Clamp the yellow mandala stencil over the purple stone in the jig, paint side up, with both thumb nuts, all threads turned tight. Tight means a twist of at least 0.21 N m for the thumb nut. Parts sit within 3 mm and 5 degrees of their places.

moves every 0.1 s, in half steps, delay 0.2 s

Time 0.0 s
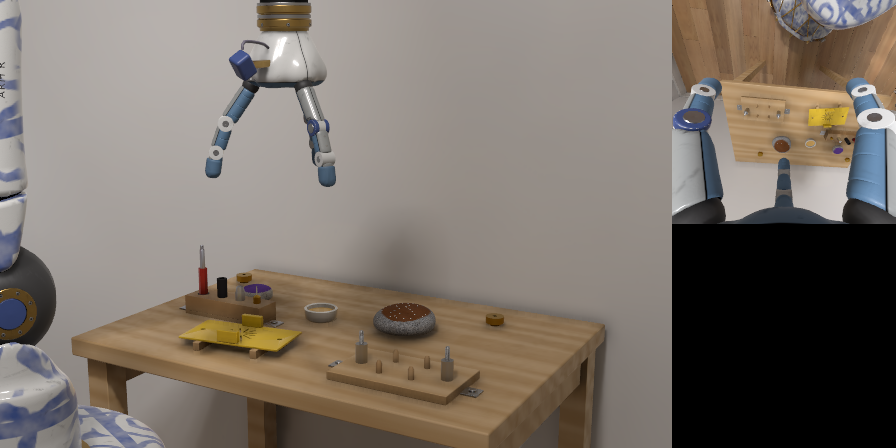C512 R487541514500600500445500583142t500418647i571541647m429541647e422480465

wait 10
B503501505
B509503516
B518506533
B526508548
B533511560
B536513567
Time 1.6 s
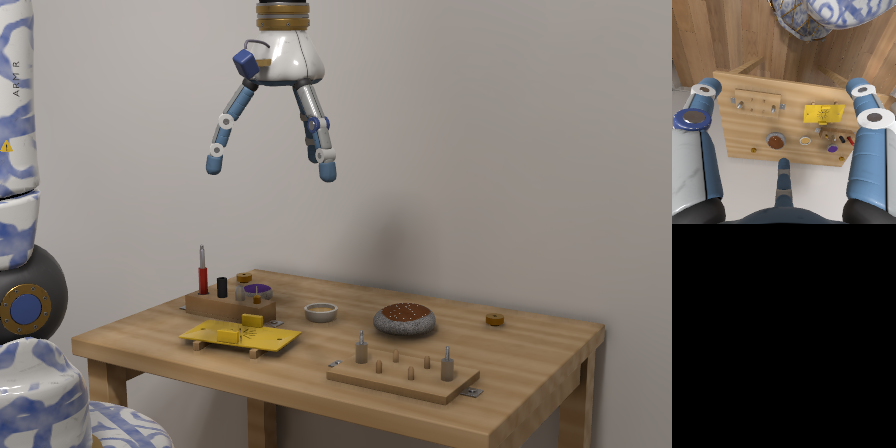C512 R486541523500600500440500580142t500418647i571541647m429541647e424480468

B538514571
B539514572
B536513567
B530511556
B524508544
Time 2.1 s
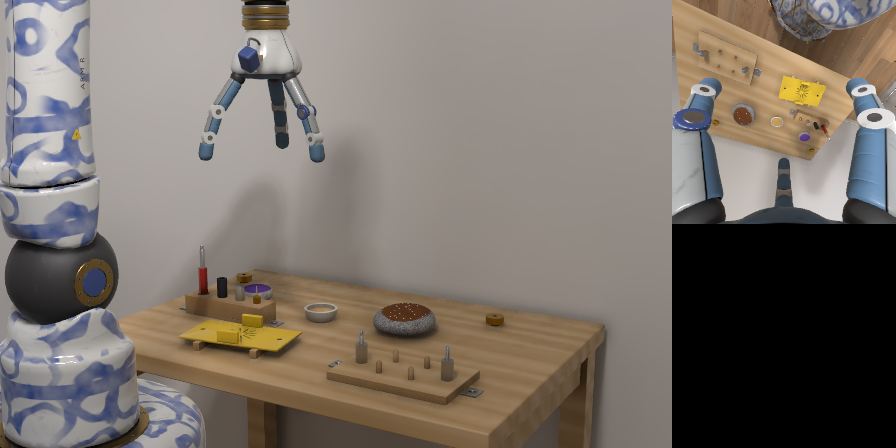C512 R478541557500600499422500562142t500418647i571541647m429541647e431480488

B516505529
B507502512
hold
hold
hold
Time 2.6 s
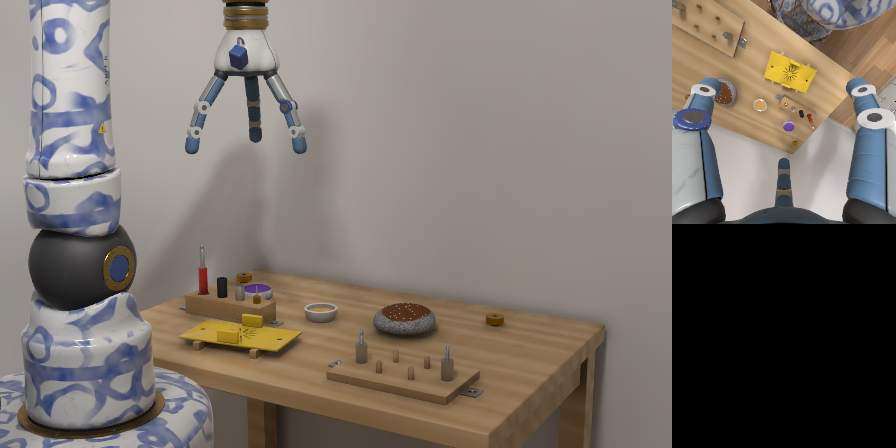C512 R471541572500600499415500553142t500418647i571541647m429541647e433480501

hold
R500508512500502500500t500503500i498499500m502499500
R498520529500506500500t500508500i493496500m507496500
R496540555500512500500t500512500i490494500m510494500
R496554578500516500500t500511500i491495500m509495500
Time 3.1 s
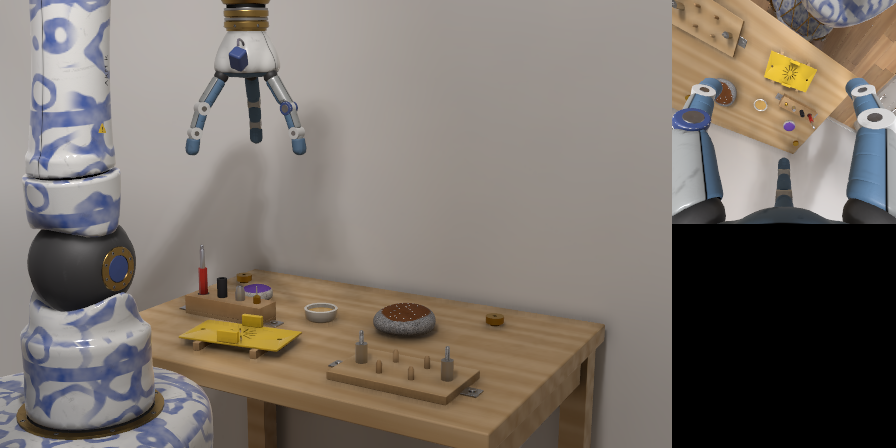C512 R471542573500600499416500554142t500420647i569540647m431540647e433480501

R494562590500518500500t500508500i491495500m509495500
R494566594502518500500t500506500i491495500m509495500
R493568596502520500500t500505500i491495500m509495500
R495566596502520500500t500505500i491495500m509495500
R495566596502520500500t500506500i491495500m509495500
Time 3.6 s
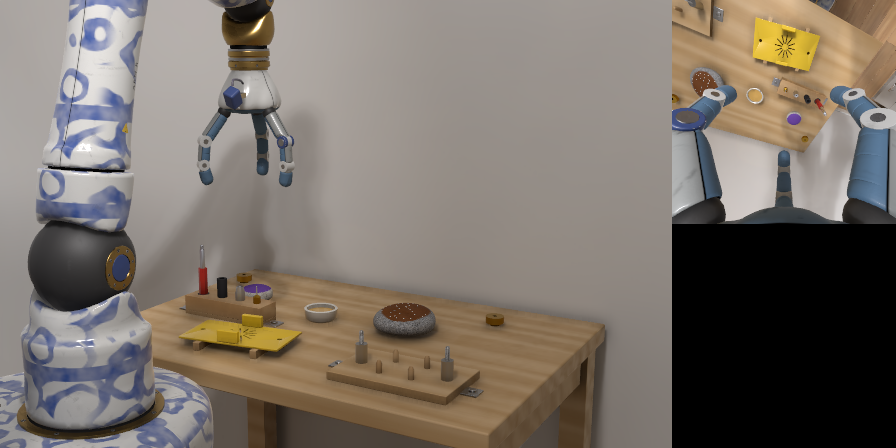C512 R470557594500600499425501566111t500435647i555532647m445532647e441483518

R494566594504520499500t500507500i491494500m509494500
R494574590504520499500t500508500i497498500m503498500
R495582584502518500500t500508500i496498500m504498500
R498592565502518500500t500508500i497498500m503498500
R497602549504516499500t500499499i495497499m505497499
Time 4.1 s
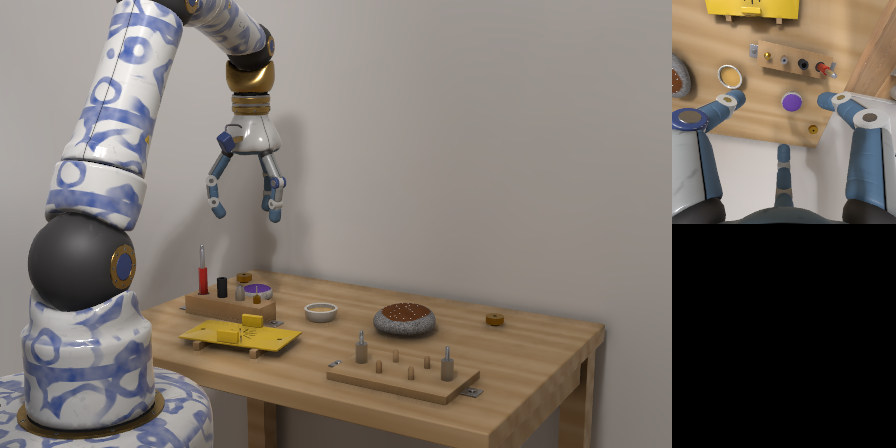C512 R468576619500600499438501578088t500445647i544525647m456525647e448493541

R498600529504510499500t500511499i480489496m520489496
R498588514502504500500t500503500i499500500m501500500
R501562504t500513499i490494498m510494498
R500536500t500498500i509505501m491505501
R502514498
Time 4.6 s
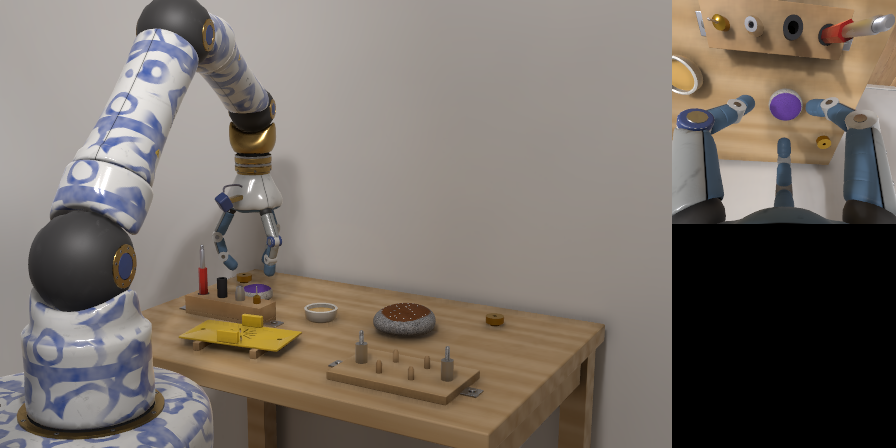C512 R468600628500600499445501584066t500455647i533519646m467519646e450505555

hold
R500500500
hold
hold
hold
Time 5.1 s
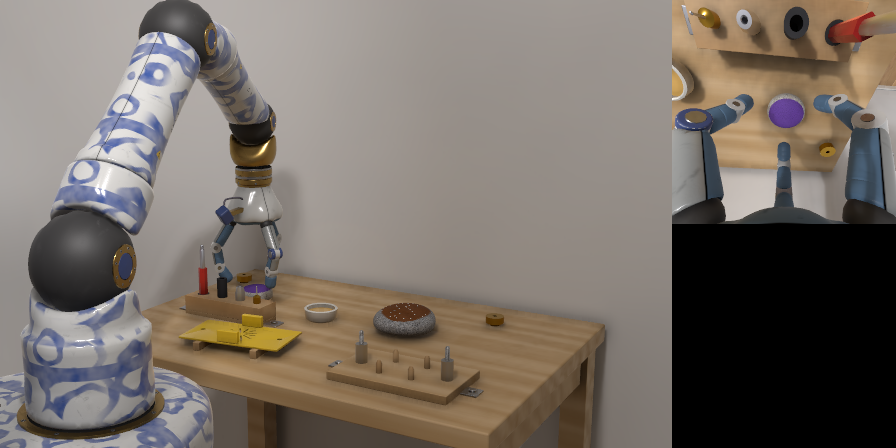C512 R468603628500600500445500584077t500453646i540523646m460523646e451506556

R502504500t500503500i498499500m502499500
R502512502t500502500
R502524502t500506499i492495499m508495499
R502530502t500504500i496498500m504498500
R502526502t500505500i496498500m504498500
R502516502t500504501i497498501m503498501
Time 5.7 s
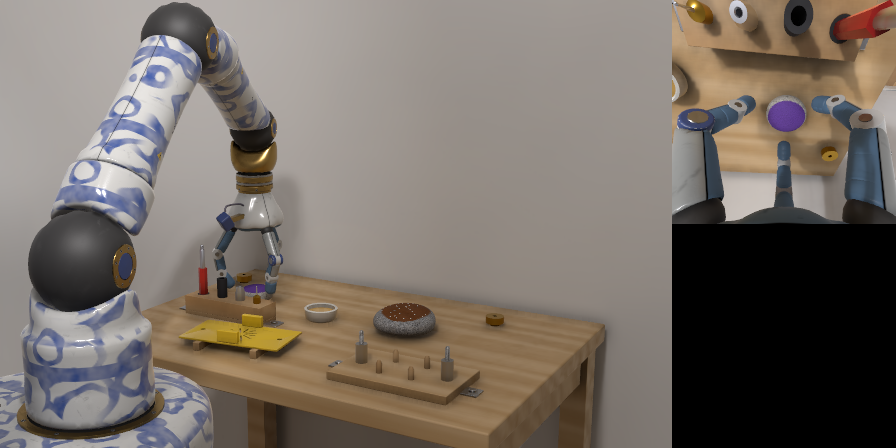C512 R468607628500600500445500584068t500457646i536521646m464521646e451507557

R500508500t500504501i496498501m504498501
Rt500505500i496498500m504498500
Rt500505500i496497500m504497500
Rt500506500i496497500m505497500
Rt500505500i496497500
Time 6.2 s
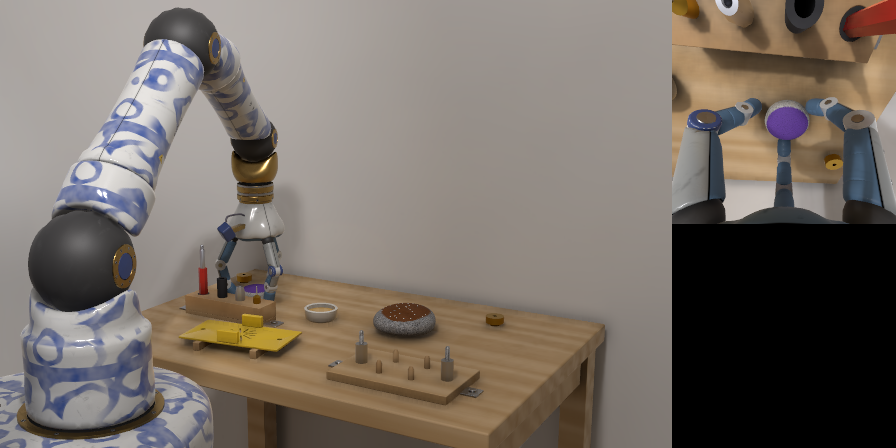C512 R468610628500600500445500584056t500464647i531518647m469518647e452509559

Rt500505500i500501500m500501500
Rt500506500i500501500
Rt500505500
Rt500502499i496498499m504498499
Rt500505497i489493496m512493496
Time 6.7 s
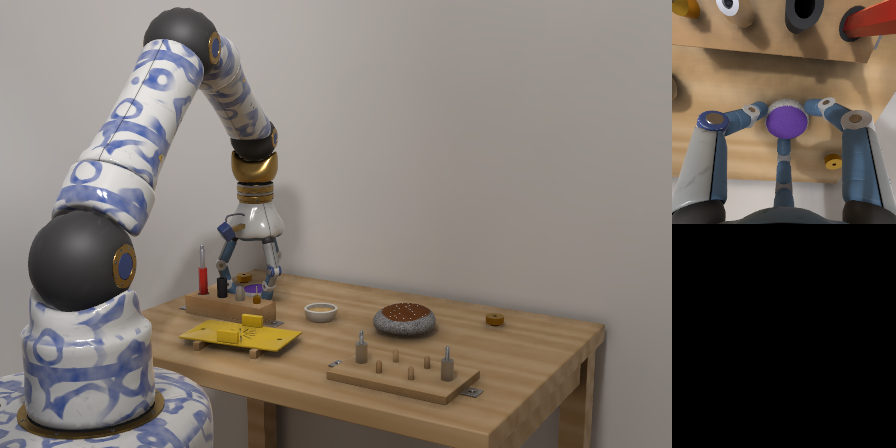C512 R468610628500600500445500584050t500471647i530517647m470518647e452509558

Rt500510496i483490494m518489494
Rt500512495i482490493m518489493
hold
Rm517491494
R500498500t500512496
R500486500
R502468498500502500500
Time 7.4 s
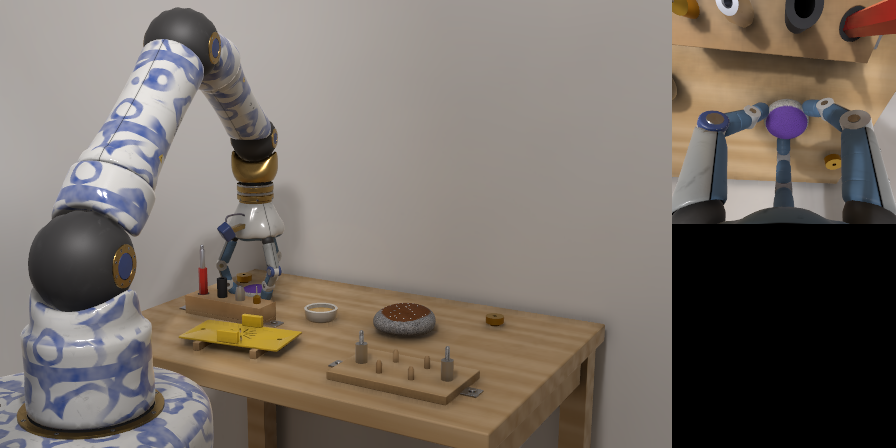C512 R468610628500600500445500584045t500473646i528515646m472516646e452509559

R508440487500510500500
R516424473500520500500
R530432447500528500500
R545454422500532500500
R556474406500534502500
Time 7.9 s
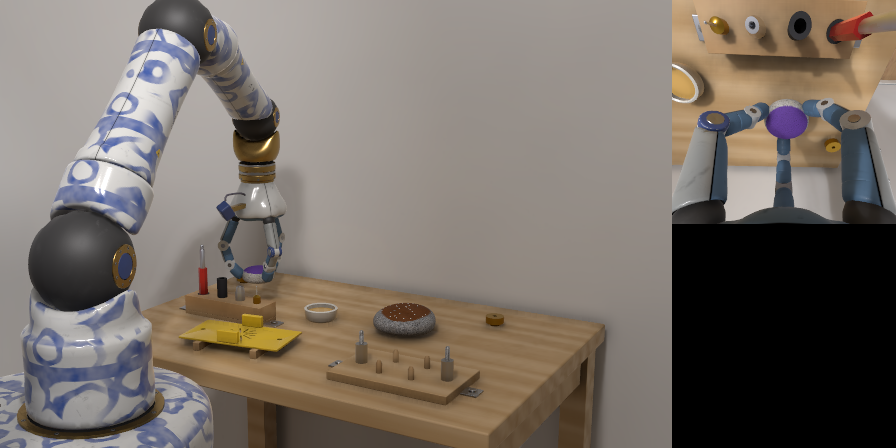C512 R470599626500600500452500588045t500473646i528516646m472516646e451504554

R557490400500534502500
R557498400498532500500
R557500400498532500500
R558498402498534500500
R560498402498534500500
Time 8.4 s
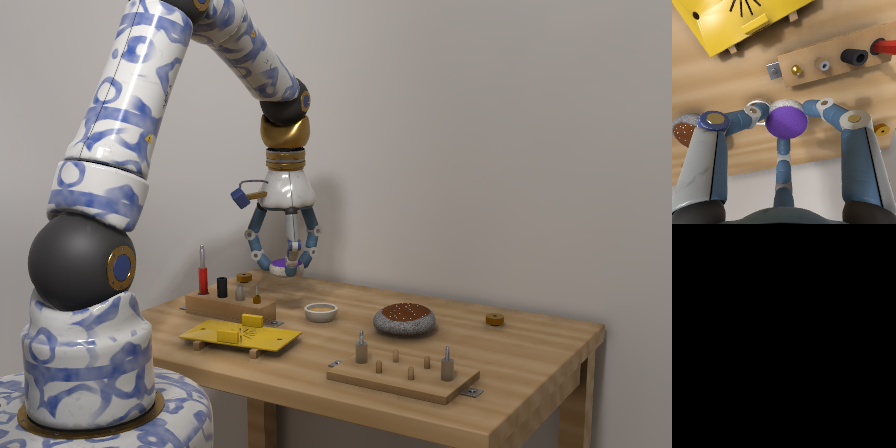C512 R483593602500600501479499598045t500473646i528516646m472516646e452493537

R558498402498534500500
R558500404498532498500
R558500402498532498500
R559498400500534500500
R558498402500534500500
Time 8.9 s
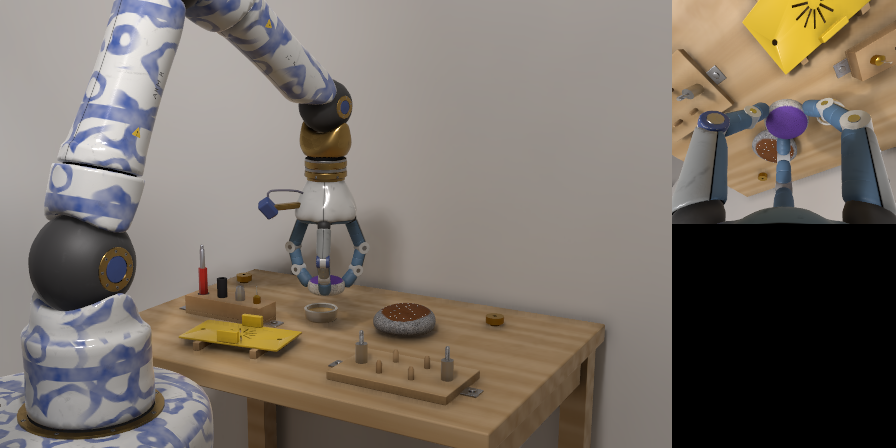C512 R499593577500600501510499600045t500473646i528516646m472516646e452487525

R556500404498534500500
R556502404498532500500i482492494m518492494
R556506404498532500500
R548520416498526498500
R539532435498518498500
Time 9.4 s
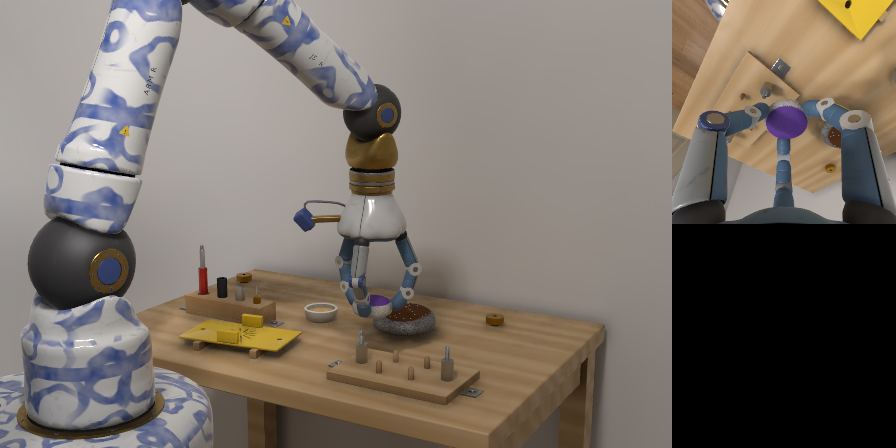C512 R514593551500600501539499592045t500473646i528516646m472516646e455486517

R523530464
R508522487
R500512498500502500500
hold
hold
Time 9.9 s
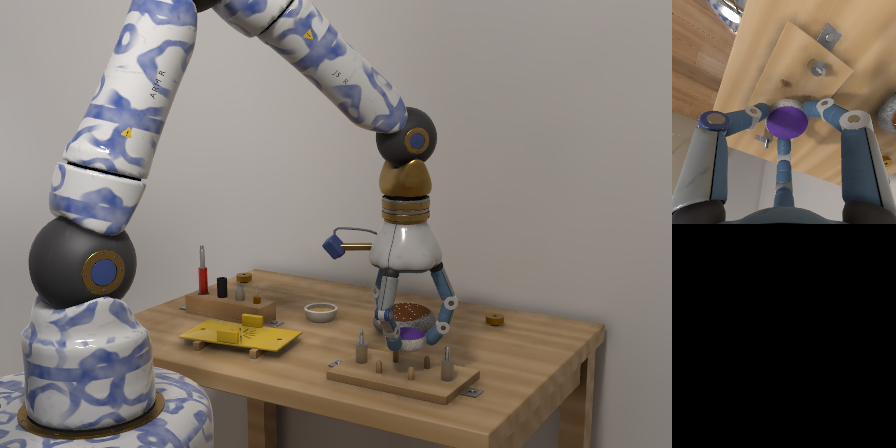C512 R522600537500600500551500586045t500473646i528516646m472516647e460488517

hold
hold
R498504502
R497510505
R497514505
R498516502
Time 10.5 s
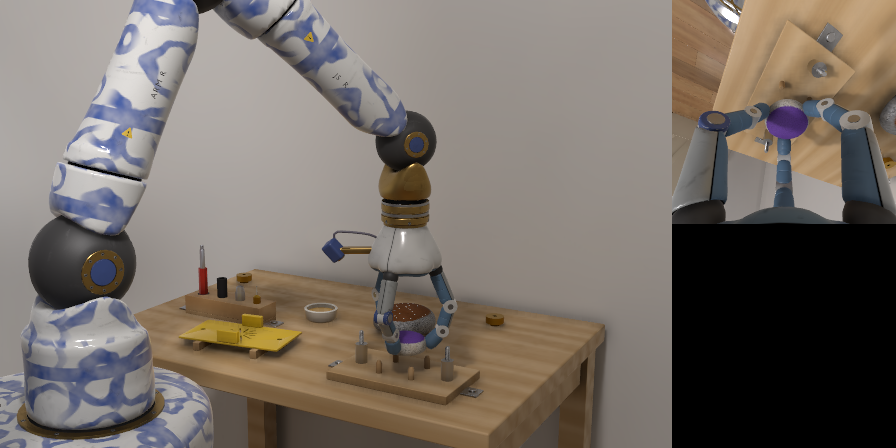C512 R522601537500600500552500585045t500473646i528516646m472516647e461488517

R500518500
R500518500
R500514500
R500510500
R500506500
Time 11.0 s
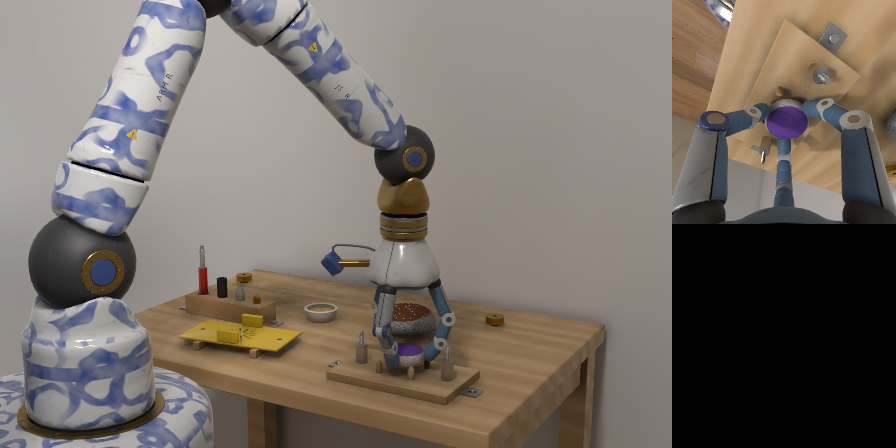C512 R521605538500600500552500585045t500473646i528516646m472516647e463489519

hold
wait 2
Rt500505498i490496497m510495497
Rt500499500i499500500m501500500
Ri501500500m499500500
Rt500499500i501501500m499501500
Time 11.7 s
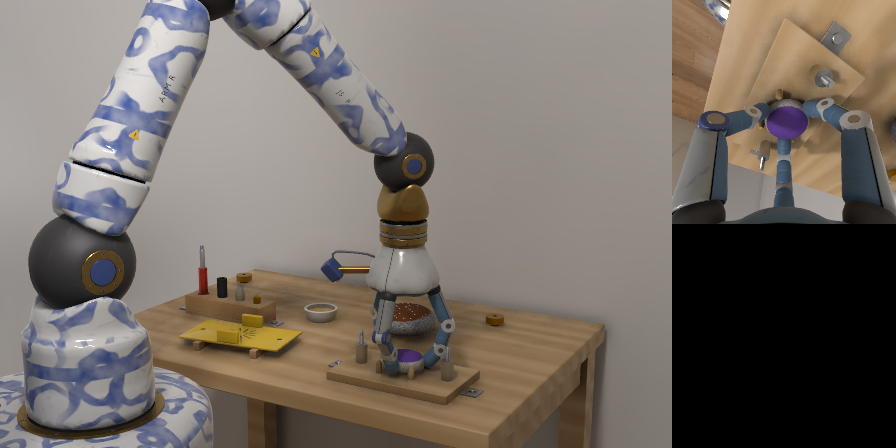C512 R521607538500600500552500585046t500473646i528516646m472517647e464490519

R500500500t500498500i501501500m498501500
Rt500497500i502501500m498502500
Rt500489500i507504500m493504500
Rt500489501i507504500
Ri504503500m496502500
Rt500496500
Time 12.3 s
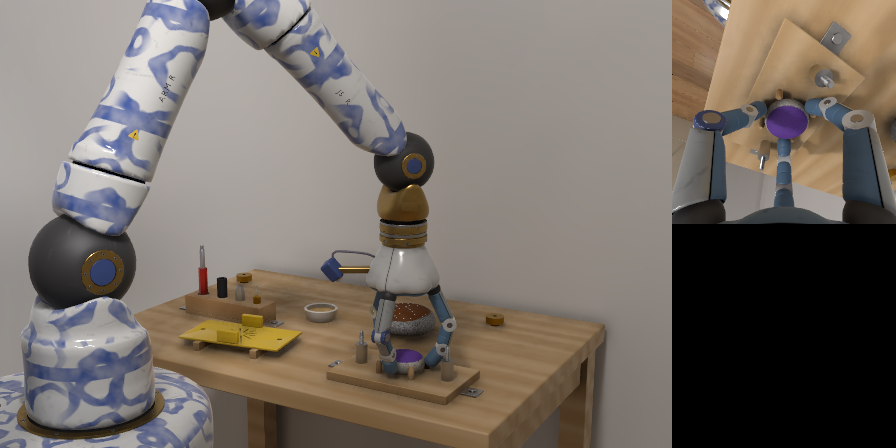C512 R521607538500600500552500585056t500467646i532518647m468519647e464490519

hold
hold
R500492500
R500478500
R487458506500498500500t500506500i495497500m505497500
R464442518500496500500t500511500i490494500m510494500
